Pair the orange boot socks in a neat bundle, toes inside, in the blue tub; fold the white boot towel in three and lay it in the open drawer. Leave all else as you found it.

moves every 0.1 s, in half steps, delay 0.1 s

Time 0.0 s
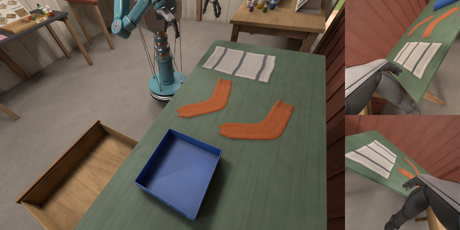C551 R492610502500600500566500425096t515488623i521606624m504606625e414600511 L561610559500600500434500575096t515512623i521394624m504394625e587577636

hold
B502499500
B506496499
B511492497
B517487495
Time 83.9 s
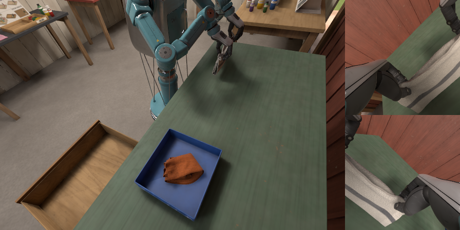C551 R559624444500600500585500448007t516532624i519553626m504555625e485597410 L585624489500600500415500552005t516469624i523449626m505449627e568616562

B482451501
B481448501
B480445501
B479442501
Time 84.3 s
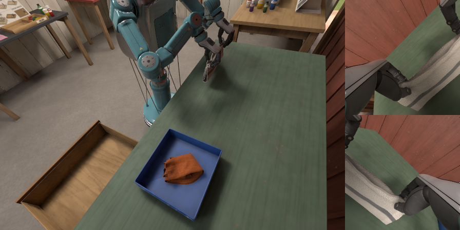C551 R541624430500600500586500448007t516532624i519553626m504555625e467597396 L567624475500600500414500552005t516469624i523449626m505449627e550616548

B478440501
B477438501
B476436501
B475434502
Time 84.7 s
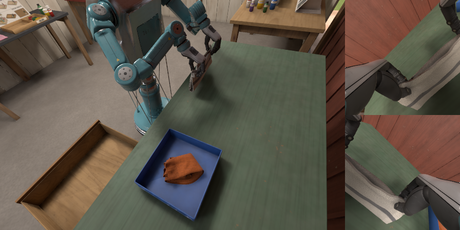C551 R520624412500600500586500448007t516532624i519553626m504555625e446597378 L546624458500600500414500551005t516469624i523449626m505449627e528616531

B475433502
B475432501
B475431501
B474430501
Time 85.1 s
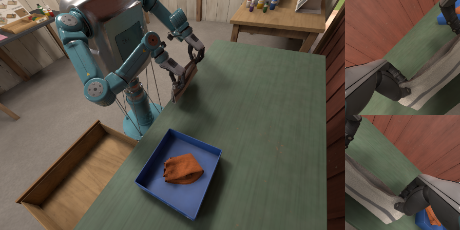C551 R495624393500600500586500449007t516532624i519553626m504555625e422597359 L521624439500600500414500551005t516469624i523449626m505449627e503616512

B474430501
B474431501
B474431502
B475431502
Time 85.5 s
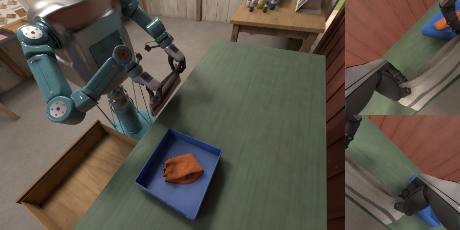C551 R470624373500600500586500449007t516532624i519553626m504555625e397597338 L496624418500600500414500551005t516469624i523449626m505449627e477616492

B475432501
B475433501
B476435501
B476436501
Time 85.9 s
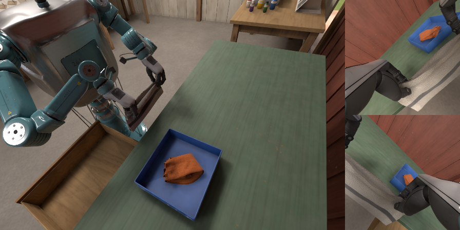C551 R446624353500600500586500449007t516532624i519553626m504555625e372597318 L471624399500600500414500550005t516469624i523449626m505449627e452616472

B477438501
B478440502
B479443501
B480445501
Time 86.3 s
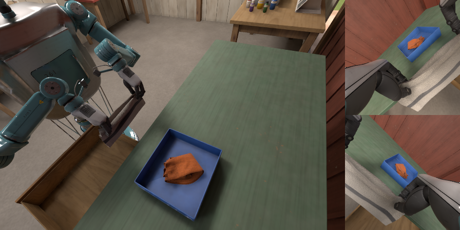C551 R423624335500600500587500450007t516532624i519553626m504555625e350597299 L448624380500600500413500550005t516469624i523449626m505449627e429616453

B481448501
B482451501
B483455501
B484458501
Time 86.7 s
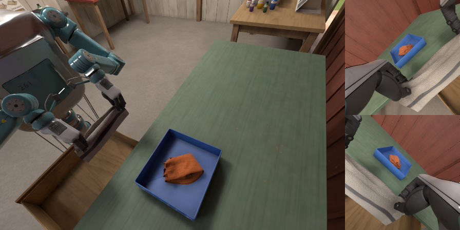C551 R404624319500600500587500450007t516532624i519553626m504555625e331597284 L429624365500600500413500550005t516469624i523449626m505449627e410616438

B485462501
B487465500
B489469500
B490473501
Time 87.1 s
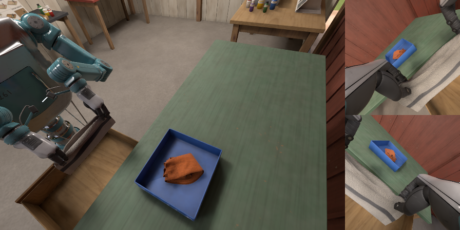C551 R390624308500600500587500450007t516532624i519553626m504555625e317597272 L415624354500600500413500550005t516469624i523449626m505449627e396616426

B491477501
B493481500
B495486500
B497490500
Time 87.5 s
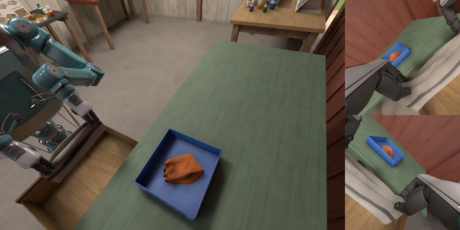C551 R382624301500600500587500450007t516532624i519553626m504555625e309597265 L407624347500600500413500549005t516469624i523449626m505449627e387616419

L502500501 B498494500
hold
hold
hold
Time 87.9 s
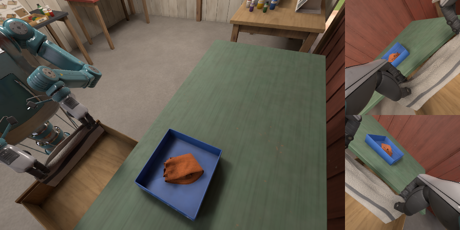C551 R379624298500600500587500450007t516532624i519553626m504555625e307597263 L404624344500600500413500549005t516469624i523449626m505449627e385616417

hold
hold
hold
R491508504 L491510504
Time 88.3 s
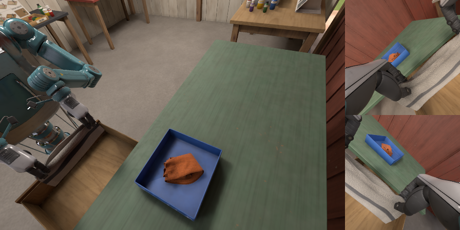C551 R380624299500600500587500450007t516532624i519553626m504555625e307597263 L405624345500600500413500549005t516469624i523449626m505449627e385616417

R480520509 L482520509
R463536515 L466536514
R450550523 L453550520
R446562524 L450562523
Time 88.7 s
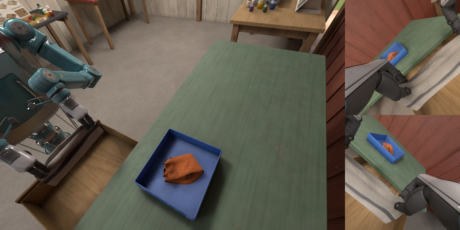C551 R376628300500600500587500450007t516532624i519553626m504555625e304600263 L401628346500600500413500549005t516469624i523449626m505449627e383619420

R450570523 L452570522
R457576519 L459576518500502500500
R463580517e461526508 L466580514
R468580514e465522509 L470582513
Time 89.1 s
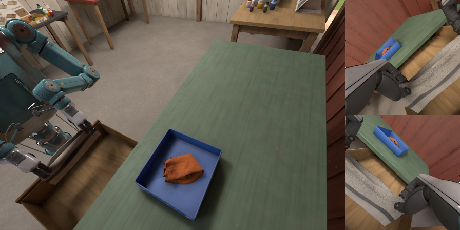C551 R365643305500600500587500450007t516532624i519553626m504555625e294607264 L391643351500600500413500550005t516469624i523449626m505449627e374625429

R472576511e467522510 L474576513
R478558510e476518510 L480558509
R485538508 L487538505
R494518501 L495518503
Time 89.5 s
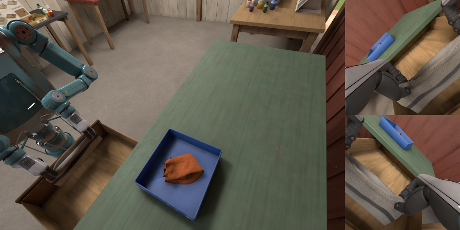C551 R359658308500600500587500450007t516532624i519553626m504555625e287612266 L385658353500600500413500550005t516469624i523449626m505449627e367628437

R498506500
R500500500 L500500500
hold
hold
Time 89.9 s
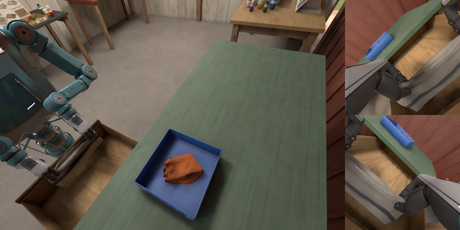C551 R358661308500600500587500450007t516532624i519553626m504555625e286612266 L384661353500600500414500550005t516469624i523449626m505449627e366628437

hold
hold
R501512498 L502510500
R505526495 L505524497
R514542490 L514542490e502500500
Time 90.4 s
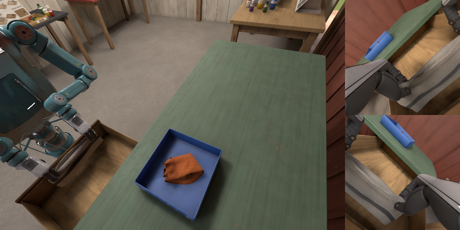C551 R358662308500600500587500450007t516532624i519553626m504555625e286613267 L385662353500600500413500550005t516469624i523449626m505449627e366628438

R523554486 L523554486e503500495
R534558479 L535558481e503500487
R541558475 L541556475e505500480
R547554472 L547554472e510498473
